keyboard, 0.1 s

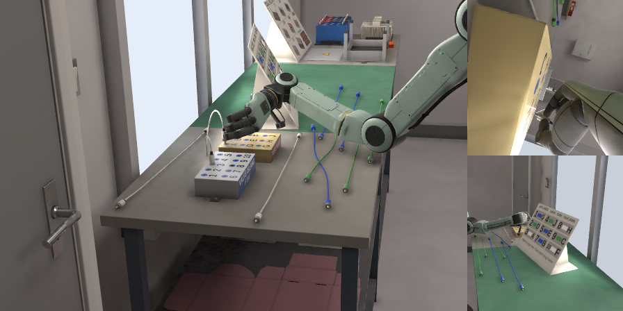R -55 605 1780, -92 35 -16, 13 -9 -99, 0, tips 24 42 129, 24 68 131, 8 54 76, -13 52 67. Base. Camera 673, -1 35 94, 100 4 0

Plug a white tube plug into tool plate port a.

> f3
